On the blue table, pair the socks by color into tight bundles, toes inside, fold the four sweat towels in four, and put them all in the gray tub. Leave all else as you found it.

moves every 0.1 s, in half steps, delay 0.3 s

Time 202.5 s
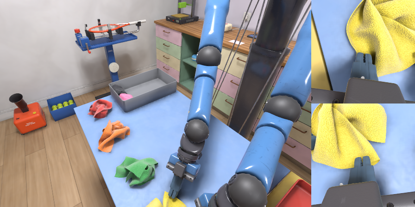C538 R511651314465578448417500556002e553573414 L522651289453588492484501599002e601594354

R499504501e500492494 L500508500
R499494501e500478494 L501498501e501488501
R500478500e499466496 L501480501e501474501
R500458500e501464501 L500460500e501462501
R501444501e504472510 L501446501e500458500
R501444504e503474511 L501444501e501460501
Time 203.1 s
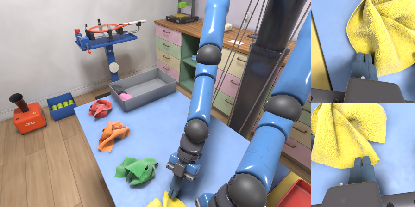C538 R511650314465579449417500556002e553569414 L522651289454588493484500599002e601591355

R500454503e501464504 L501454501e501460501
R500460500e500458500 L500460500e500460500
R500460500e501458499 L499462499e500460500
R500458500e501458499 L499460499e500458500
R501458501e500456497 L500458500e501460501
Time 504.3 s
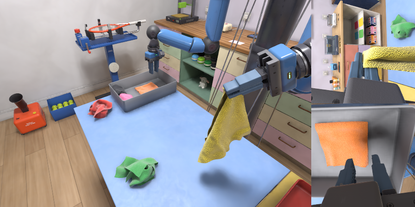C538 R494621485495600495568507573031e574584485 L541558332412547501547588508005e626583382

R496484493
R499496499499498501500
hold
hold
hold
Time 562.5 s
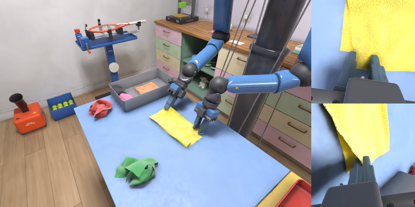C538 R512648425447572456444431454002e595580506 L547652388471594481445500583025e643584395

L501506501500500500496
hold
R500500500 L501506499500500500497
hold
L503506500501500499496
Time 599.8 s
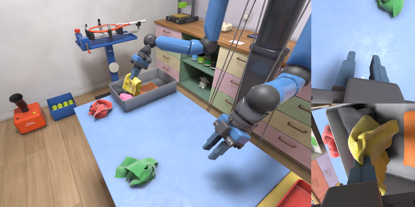C538 R464624463449579466565562544004e575584485 L541621334448585487476500597028e632584392

R506516503
R510518507
R517518511
R520514514501500499500
R519510512503500497500
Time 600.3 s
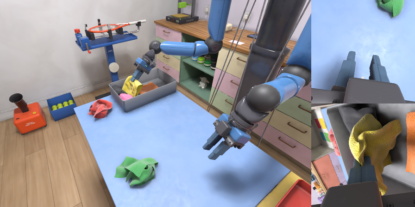C538 R465629464441570460558571539004e580584485 L541621334448585487476500597028e632584392

R519506512504500496500
R519504512504502493500
R516504510504502493500
R511502508504500496500
R507500504503500497500
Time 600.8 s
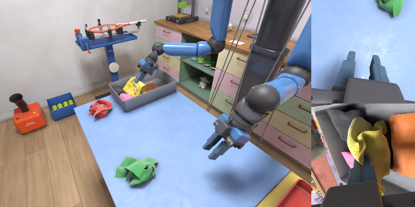C538 R471632468443573462561568541004e584584485 L541621334448585487476500597028e632584392

hold
R500500500
hold
hold
hold
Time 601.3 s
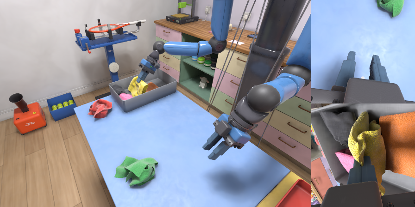C538 R472632469445575464563566542004e584584485 L541621334448585487476500597028e632584392

hold
R506500506500498497500
R511500508503498494500
R516502510504500493500
R519504512504500493500
R517504514504500493500
R517504514505500491500
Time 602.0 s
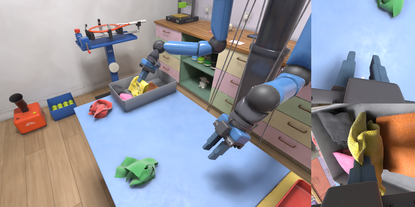C538 R475632470448578465565563543004e585584485 L541621334448585487476500597028e632584392

R519508512505500491500
R519512512505500491500
R519514512507500490500
R519516512507500490500
R517516511507500490500
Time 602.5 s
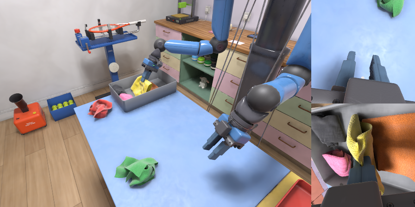C538 R480635474455584469570554547004e586584484 L541621334448585487476500597028e632584392

R516516510507500490500
R514514508505500491500
R513514510505500491500
R510514507505500491500
R509510505504500493500
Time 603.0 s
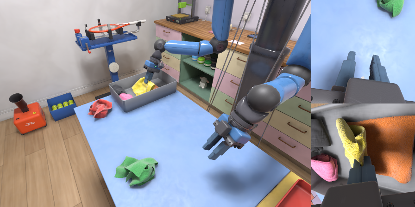C538 R485639477463589475574545550004e586584484 L541621334448585487476500597028e632584392

hold
R501502501
hold
hold
hold
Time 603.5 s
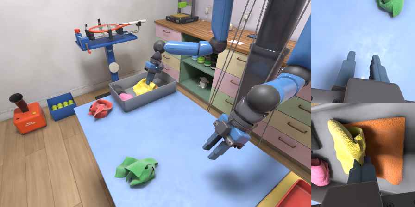C538 R486641478467591477576541551004e585584484 L541621334448585487476500597028e632584392

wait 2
R501504501503500497500
R506508503504500496500
R507510504506500494500
R509512505506500494500
R506512506506500494500
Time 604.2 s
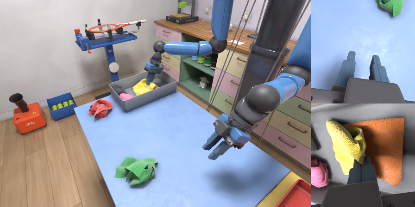C538 R486642478468592478576539552004e585584485 L541621334448585487476500597028e632584392

R506512503505500491500
R504510501504500493500
R504508504503500494500
R503504503503500497500
hold
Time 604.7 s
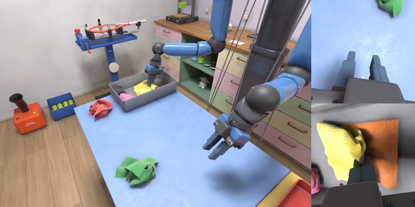C538 R488646480475595483579531553004e583584485 L541621334448585487476500597028e632584392

hold
R500500500
R500500500500500500504
R501500501500500497500
R501500501501500496506
R501498501503500497500
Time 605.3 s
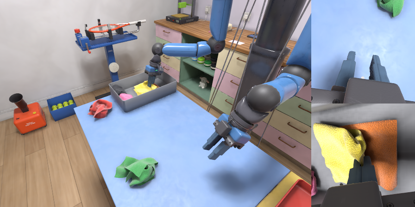C538 R488646480475596484579529554004e582584485 L541621334448585487476500597028e632584392

R504498501503500497505
R506498503501500496500
R504498501503500494506
R504498501504500493500
R506498503504500493504
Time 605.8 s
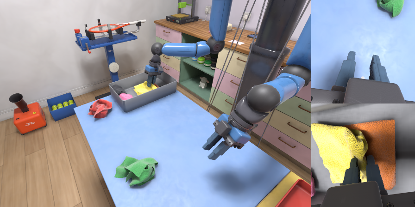C538 R489646480479597486580526554015e581584485 L541621334448585487476500597028e632584392

R507498504504500493500
R509496505504500493500
R513490510507500490500
R516484512510500487505
R514478511508500486500
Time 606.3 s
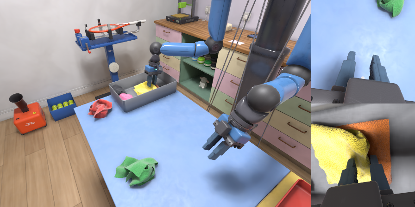C538 R491646481485598490582518555025e580584485 L541621334448585487476500597028e632584392

R511472508507500487500
R506462503505498491500
R503450500504494496500
R500446497501492499500
R499444496500490500500
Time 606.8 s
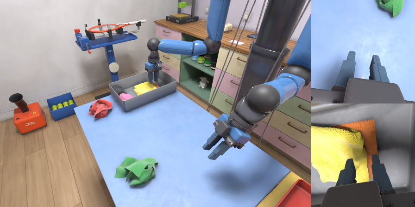C538 R494637484496600497582505557030e576584485 L541621334448585487476500597028e632584392

R495444485499484504500
R492446473496478507500
R489450465496472507500
R488454461496472507500
R489460462496476507500
